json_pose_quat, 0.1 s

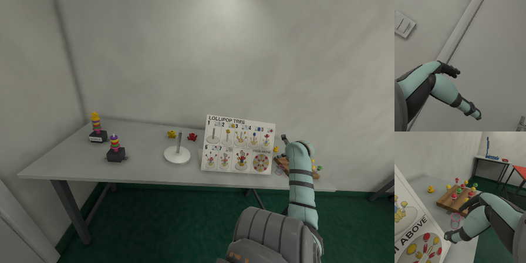R 3 -824 142, 39 -46 -79, -76 -65 0, 37, tips 13 5 104, 13 73 106, 5 37 62. L 257 484 300, 88 -48 0, -44 -80 -41, 81, tips 13 10 103, 18 -89 104, 3 -89 105. Base. Head -58 23. Camera 156 -79 516, 40 -78 -48, -83 -53 18
{"right": {"position": [0.003, -0.824, 0.142], "rotation": [0.134, 0.859, -0.398, 0.292], "gripper": 0.037, "thumb": [0.013, 0.005, 0.104], "index": [0.013, 0.073, 0.106], "middle": [0.005, 0.037, 0.062]}, "left": {"position": [0.257, 0.484, 0.300], "rotation": [0.030, 0.632, -0.315, 0.707], "gripper": 0.081, "thumb": [0.013, 0.010, 0.103], "index": [0.018, -0.089, 0.104], "middle": [0.003, -0.089, 0.105]}, "base": [0.000, 0.000, 0.000], "head": [-1.008, 0.393]}

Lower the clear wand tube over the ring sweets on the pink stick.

{"right": {"position": [-0.031, -0.841, 0.105], "rotation": [0.151, 0.833, -0.453, 0.281], "middle": [0.005, 0.037, 0.061]}, "head": [-1.006, 0.393]}
